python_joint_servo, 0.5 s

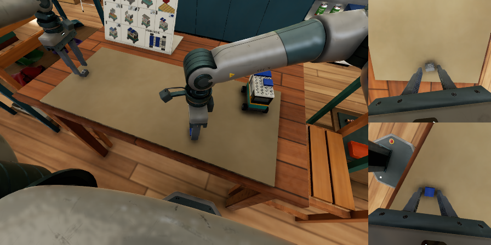R joints 97 6 -102 119 -89 77 5, 407 64 28, 0 0 -100, 95 30 0, 50. L joints 101 72 -105 79 94 -85 -79, 571 636 52, 0 0 -100, -100 -9 0, 50. Torso joints 553. Base. Camera 122 22 514, 52 15 -84, 27 -96 0
right.servo_j([1.698, 0.108, -1.781, 2.082, -1.561, 1.338, 0.081])
right.gripper.move(0.050)
left.servo_j([1.756, 1.263, -1.838, 1.382, 1.640, -1.485, -1.376])
left.gripper.move(0.050)
torso.move(0.553)
base.move(0.000, 0.000, 0.000)

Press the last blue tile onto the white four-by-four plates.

right.servo_j([1.695, 0.106, -1.783, 2.081, -1.563, 1.339, 0.082])
right.gripper.move(0.021)
